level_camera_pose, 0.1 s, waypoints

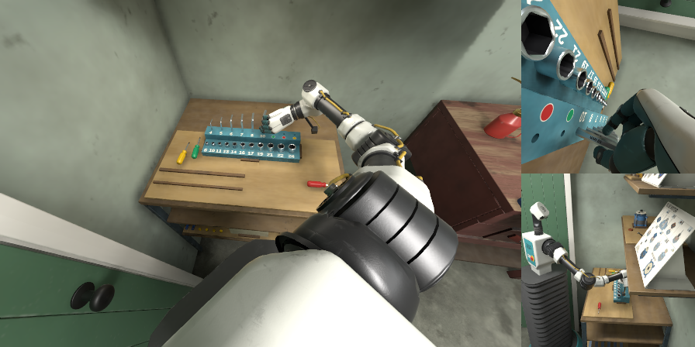R 13 545 617, -65 52 55, -62 6 -78, 8, tips 16 30 124, 15 63 125, 6 45 64, -10 43 57, -22 41 52. Base. Head -43 55. Camera 658, 0 82 57, 100 0 0
R503636404435552555438506422008t500500500i500500500m500500500r500500500l500500500 B500500500 E500500

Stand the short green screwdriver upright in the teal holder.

R503636404436553555438506422012t499497500i500504500m500499507r500498506l501498506 B501500500 E500499
